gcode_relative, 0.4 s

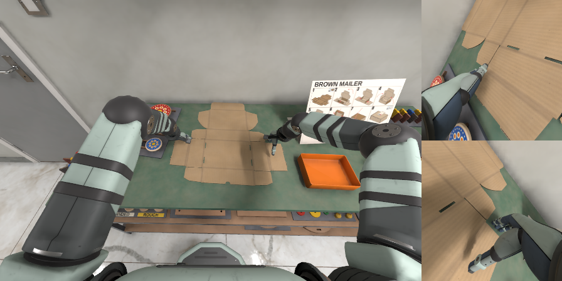R 596 -296 822, -21 4 -98, 97 -13 -21, 81, tips 13 -10 103, 18 89 104, 3 90 105, -11 90 102. L 584 145 821, -30 8 -95, -93 21 31, 25, tips 47 -87 63, 22 -121 81, 3 -129 85, -15 -123 81. Base. Head 0 52. Camera 131 -1 1470, 61 0 -79, 0 -100 0

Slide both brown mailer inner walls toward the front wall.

T1 G91 G1 X-48.5 Y18.6 Z1.0 A-0.1 B0.1 C0.4 S80.6
T2 G91 G1 X-52.0 Y16.0 Z-2.1 A0.0 B0.0 C0.3 S24.9
